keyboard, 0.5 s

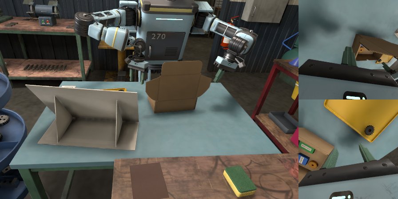R -44 520 1027, -5 99 -10, -88 1 48, 65. L 397 452 947, -30 95 -7, -92 -31 -23, 0. Base. Camera 627, 3 53 84, 100 -6 0

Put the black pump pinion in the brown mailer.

R> a93 f31 w14 e17
